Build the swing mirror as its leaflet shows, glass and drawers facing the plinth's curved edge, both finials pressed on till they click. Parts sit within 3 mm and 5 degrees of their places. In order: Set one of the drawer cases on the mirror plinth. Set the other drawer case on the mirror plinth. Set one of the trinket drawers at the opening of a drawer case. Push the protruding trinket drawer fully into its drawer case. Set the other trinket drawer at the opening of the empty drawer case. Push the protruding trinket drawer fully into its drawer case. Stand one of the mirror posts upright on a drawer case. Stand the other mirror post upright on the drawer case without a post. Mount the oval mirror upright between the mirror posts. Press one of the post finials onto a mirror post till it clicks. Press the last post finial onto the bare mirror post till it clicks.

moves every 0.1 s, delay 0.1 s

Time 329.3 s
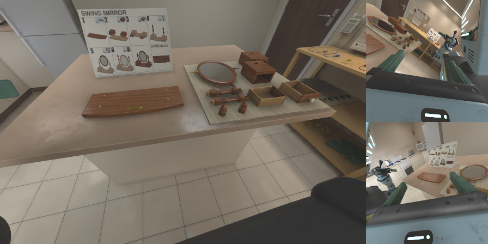C546 R567510288420507559560508580110e630580270 L452518273592506539539464415110e391592247

hold
R500498500 L500497500e494496495
R500492499e502492496 L500491499e485488486
R500484498e503485494 L500484498e481479480
R500477498501500500500e504478494 L500478498501500500500e481472480
R501472499e506473494 L500473499e481466483
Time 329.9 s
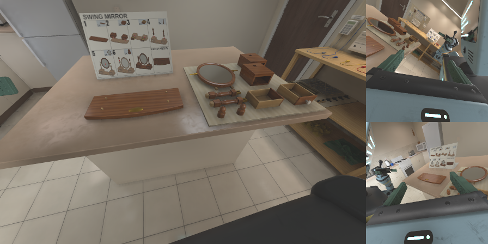C546 R566509289420507559560508580110e630581270 L451517274592506539539464415110e385591244

R501475500e504476495 L500475500e486470486
R500478500e502479496 L500478500e491473488
R500480500e500481496 L500480500e493476488
R500480500e500481496 L500480500e494475487
R500479500e499481496 L500479500e494474486
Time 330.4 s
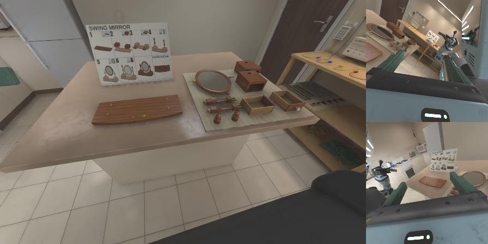C546 R566508292420506559560507580110e631579271 L451516277592506539538465415110e377586240

R500479500e499480496 L500480500e493472484
R500483501e498484495 L500483501e493474482
R499490502e495491495 L499490502499500500500e496481479
R499497502499500500500e496498496 L499498502e496489484
Le497497492
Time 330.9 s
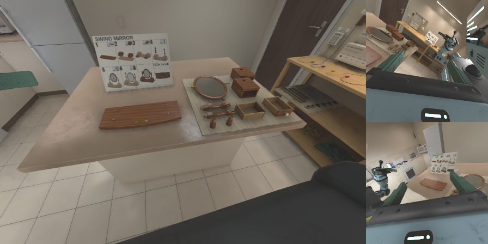C546 R564512298420506559560507580110e629583274 L449520283592506539539464415110e373586236

R500501500
hold
hold
R500490500
R500482500
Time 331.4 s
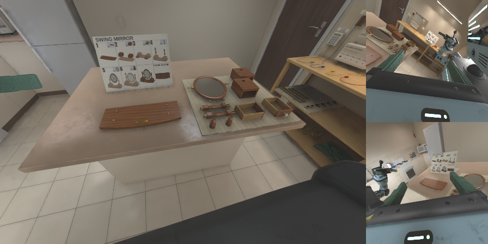C546 R564512298420507559560508580110e628583273 L449521283592506539539464415110e372585234

R500486500
L500500500
hold
hold
B501500501
B507496508
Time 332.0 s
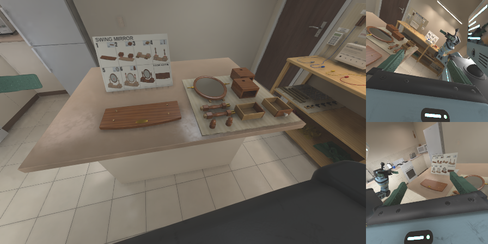C546 R564508298420507559560508580110e632577273 L449521283592506539539464415110e372585234

B518490521
B532485537
B543480549
B550477557
B553475560
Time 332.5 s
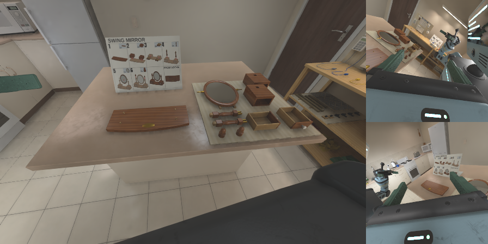C546 R564508298420507560560508580110e631577273 L449521283592506539539464415110e372585234

B553476559
B548478554
B539482545
B528487533
B514493518
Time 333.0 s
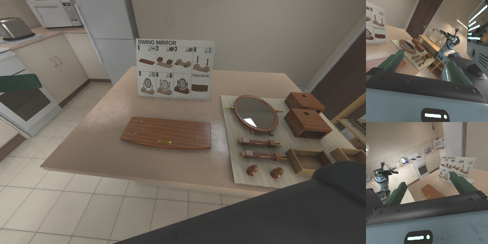C546 R564508298420507559560508580110e631577272 L449521283592507539539464415110e372585233

hold
hold
hold
hold
hold
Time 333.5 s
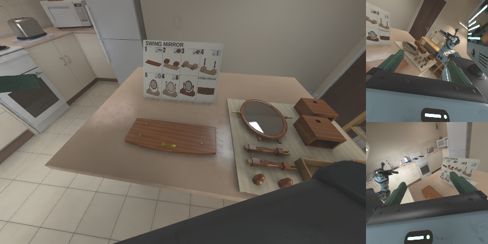C546 R564507298420507559560508580110e632578273 L449521283592506539539464415110e372585234

hold
hold
hold
hold
hold
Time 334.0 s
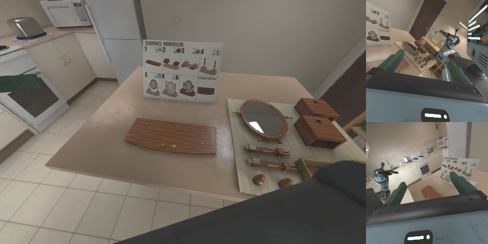C546 R564508298420507559560508580110e632577273 L449521283592506539539464415110e372585234

R500500501
R500499502499500500500
R499499505498499500500
R499498509498499500500
R499498513497499500500e501494502
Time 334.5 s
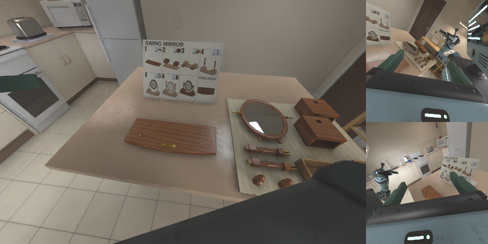C546 R564507299420508559559509580110e632577273 L449521283592506539539464415110e372585234

R498498516496499500500e501493503
R498499519495499499500e503491501
R498500523494500499500e504489500
R498501527493501500500e503489501
R498503531492501499500e504488501
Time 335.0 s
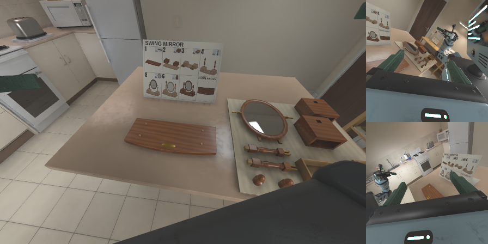C546 R563507309419514557558515580110e633572273 L449521283592506539539464415110e372585234

R499507535491502499500e504487500
R501510538491503499500e504487499
R503514541491504498500e504486499
R506519544490505497500e504485499
R509524546490507497500
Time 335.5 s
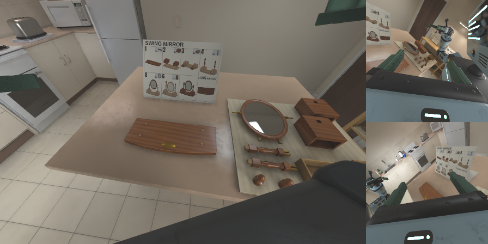C546 R563511329422525557562527574110e636565273 L449521283592506539539464415110e372585234

R514528547490509497500
R519533547490510496500
R524538545489511495500
R530542543490512494500e505485493
R537545540490512493500e505485492
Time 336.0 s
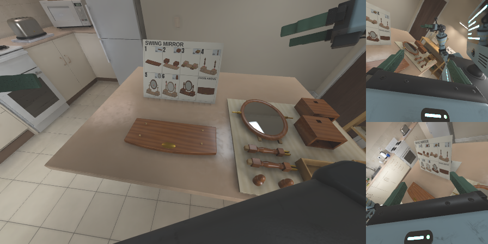C546 R572528354434543562575535556110e638557271 L449521283592506539539464415110e372585234

R543548535490513492500e505486491
R549549530491514492500e505486491
R554549524492514491500e505487490
R558547517492514491500e504489490
R560544510492514491500e504488490
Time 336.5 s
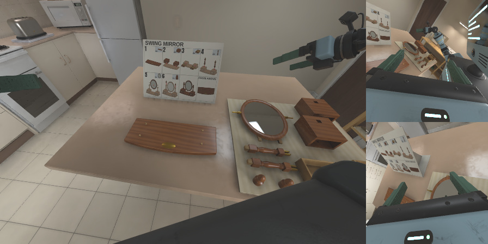C546 R597554372457562566590531530110e640550267 L449521283592506539539464415110e372585234

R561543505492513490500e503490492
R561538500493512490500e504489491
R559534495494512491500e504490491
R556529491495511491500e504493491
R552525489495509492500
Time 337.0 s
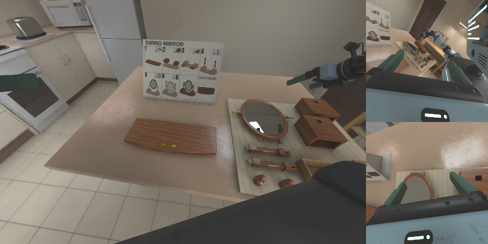C546 R630576373485576563598517503110e642543262 L449521283592506539539464415110e372584234

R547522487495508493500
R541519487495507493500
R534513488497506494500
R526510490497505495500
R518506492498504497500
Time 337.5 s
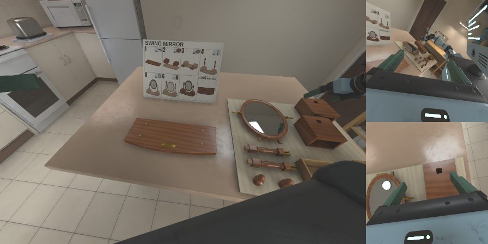C546 R655587366504581558599504488110e643540258 L449521283592506539539464415110e372585234

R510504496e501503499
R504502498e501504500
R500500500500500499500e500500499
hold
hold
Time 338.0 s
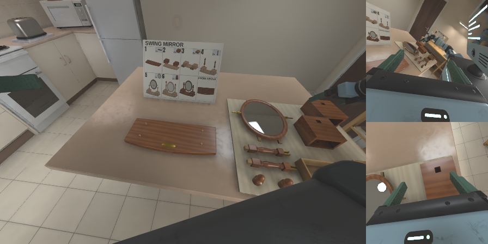C546 R660589364508582556599501484110e643541257 L449521283592506539539464415110e372585234

R516500491500499500500
R529500483501497499500
R523499487
hold
R500501500
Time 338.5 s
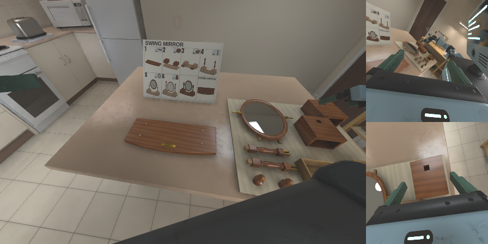C546 R668589359508582557599499487110e644537254 L449521283592506539539464415110e372585234

hold
R500502501
R501513506
R501525511
R501528511
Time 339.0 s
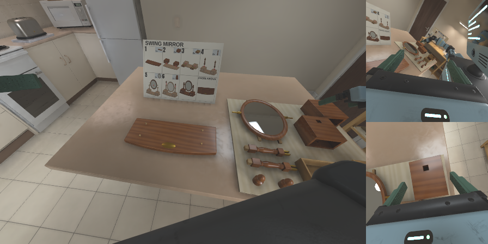C546 R668591360508582557599499487110e644539255 L449521283592506539539464415110e372585234

R501524509500501500500
R501520506
R501518504
R501511502500500500500
hold
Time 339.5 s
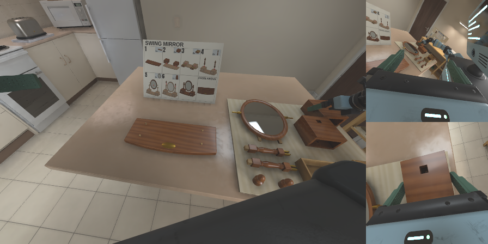C546 R669604365508582557599499486110e643545261 L449521283592506539539464415110e372585234

hold
hold
hold
R500500500500500500478
hold
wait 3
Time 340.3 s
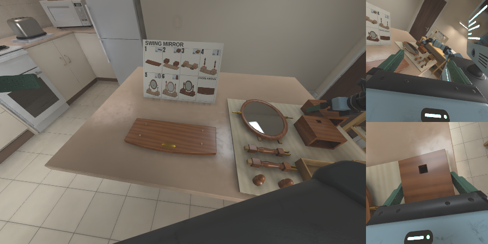C546 R669605365508582557599500486110e642546261 L449521283592506539539464415110e372585234

hold
hold
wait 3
R498484503
R495468506
R488458513
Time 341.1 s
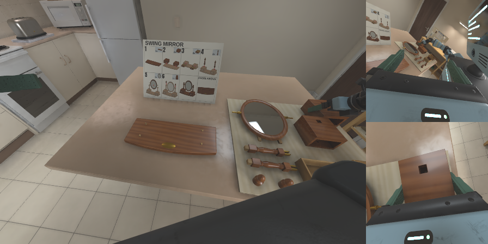C546 R668603365508582557599500487100e642546261 L449521283592506539539464415110e372585234

R479457520
R468462520
R457471515
R450481508
R446489504501501500500
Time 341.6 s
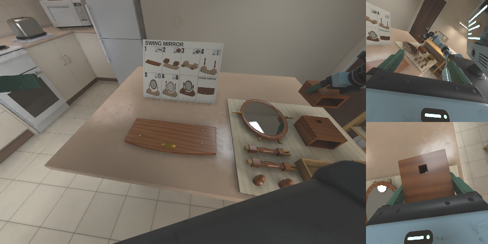C546 R657584373508582557599500486100e640549267 L449521283592506539539464415110e372585234

R445496501
R444499499
R444499498
R444499498e493508514
R445499497500500500500
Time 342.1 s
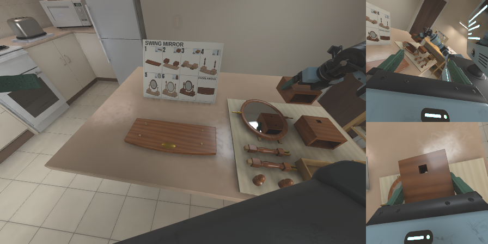C546 R627580375509582557599500485100e639552271 L449521283592506539539464415110e372585234

R445499496
R445500496
R445499495
R445499494500500500500
R445499493
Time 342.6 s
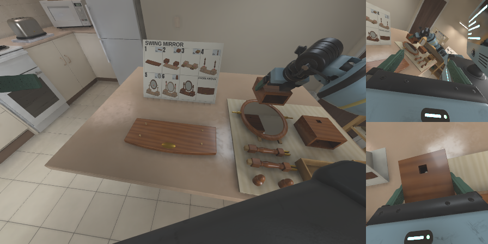C546 R597580373509582557599499485100e631559282 L449521283592506539539464415110e372585234

R445499492
R445500491500501500500
R446500490
R446499489e468506526
R446499488500500501500e466503525
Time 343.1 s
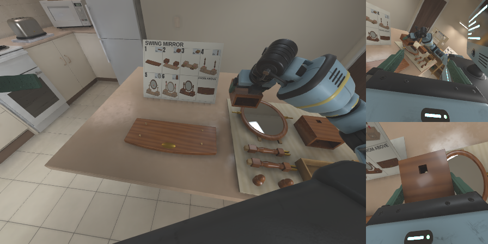C546 R564580369510582557599499484100e616566298 L449521283592506539539464415110e372585234

R446499487e467495524
R446500486e468485523
R446500486e467478522
R446500486e465475520
R447500485e462473518
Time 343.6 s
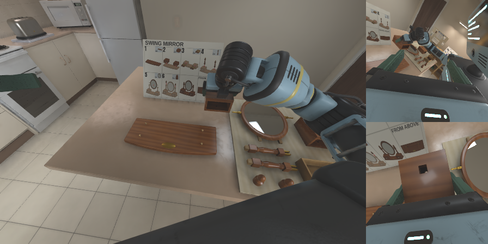C546 R534580362510582557599500483100e598561311 L449521283592506539539464415110e372585234

R447501484e461471515
R447503483e456471513
R449505482499500500500e456473509
R453510480e456484506
R457514478e460489503
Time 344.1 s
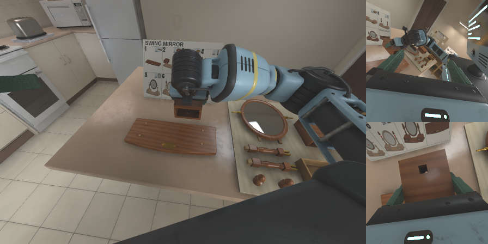C546 R508581355510582557599499483100e575546319 L449521283592506539539464415110e372585234

R463523475e463499501
R469524473e467508500
R474527473e471515499
R485518484e483511499
R495505495
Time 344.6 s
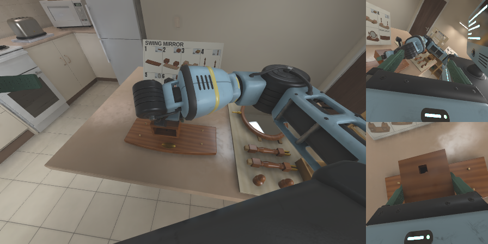C546 R485593341511582557598499483100e556547319 L449521283592506539539464415110e372585234

hold
hold
R487501503500501500500
R474503506
R469504506
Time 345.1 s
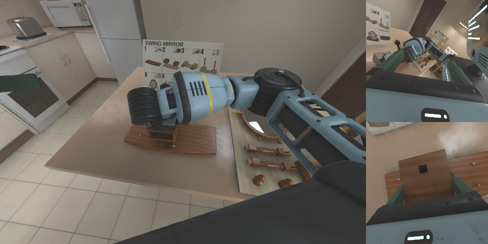C546 R482595340511582556598500482100e552548319 L449521283592506539539464415110e372585234

R469504506
R470504506500500501500
R471504506
R474504506
R479504505
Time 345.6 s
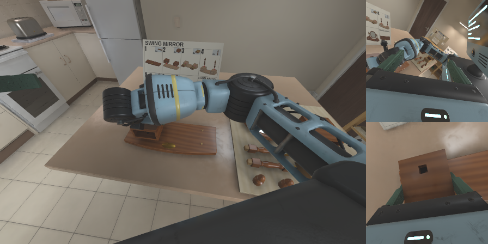C546 R467597343511582556598500481100e536550315 L449521283592506539539464415110e372585234

R483504504501500501500
R487504503
R493502502
R498500500500500500500
hold
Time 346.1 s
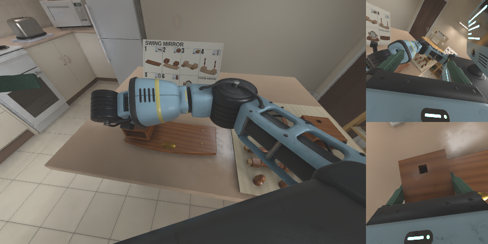C546 R457600346511582557598500481100e528551312 L449521283592506539539464415110e372585234

hold
R499502500
R499504500
R500506500
R500505500
R500505500
